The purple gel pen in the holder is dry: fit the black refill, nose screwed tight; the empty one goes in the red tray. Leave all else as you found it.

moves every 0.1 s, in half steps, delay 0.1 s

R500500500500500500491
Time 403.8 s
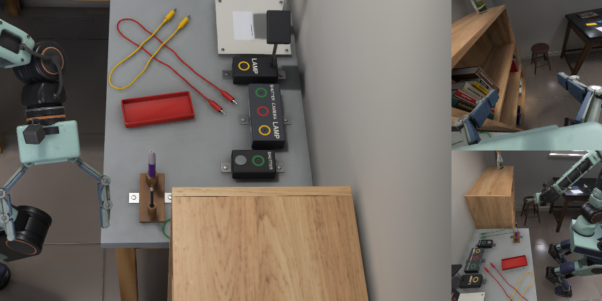C559 R457789378514555417402494479138e380694425

R507500512502504493500
R517500530508512484483
R525500541518528467500
R527500543528544447491
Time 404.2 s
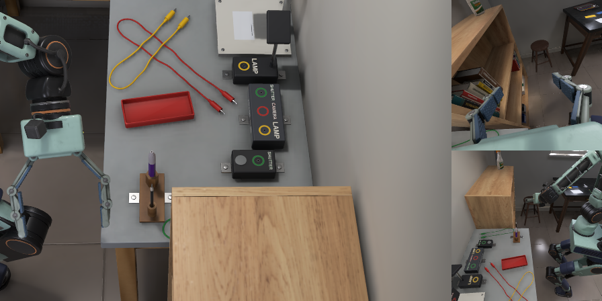C559 R460789383513558420401509490121e383694426

R525502541532554436500
R521502539532558436490
R521502539534562438500
R523504538535566439491
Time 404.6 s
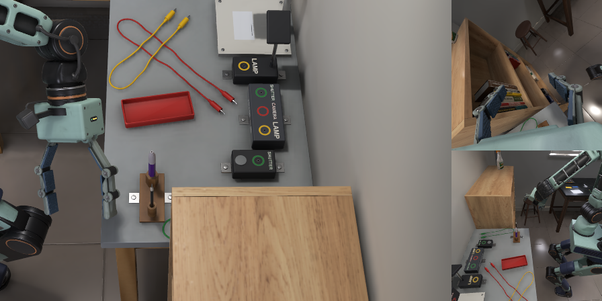C559 R465789392512571430422550538105e383694426

R522504536533568443500
R522504536532572446490
R520504537530574450500
R522504536530574453490
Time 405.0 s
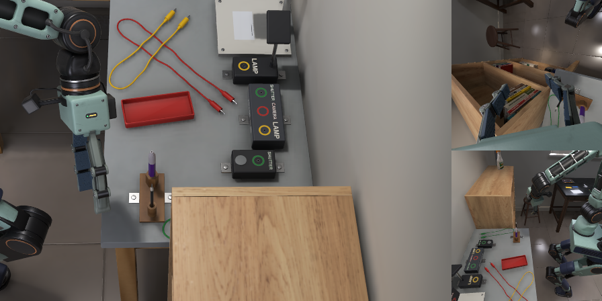C559 R469790399510581442470558576089e385694426

R523506538529576456500
R521506539531580457491
R521506539529582461500
R521506535528582467491
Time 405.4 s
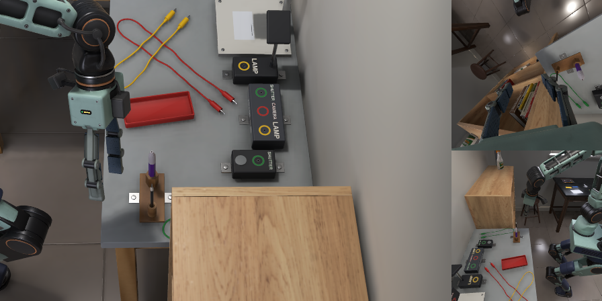C559 R474791408508590456537538585075e388695427

R522506536527584470500
R522506536527586473490
R520508537528588477500
R520508537527588480490
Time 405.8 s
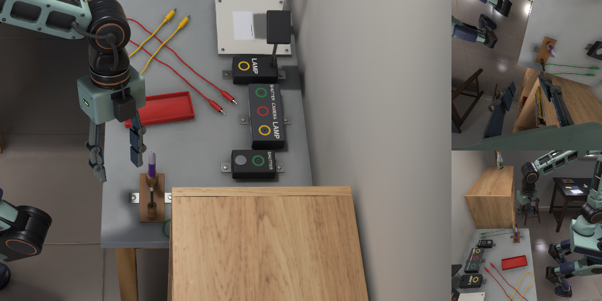C559 R479792416504596472587510548059e393696427

R522508536525588484500
R520508537523590488489
R523510538522590493500
R524510542524590495489
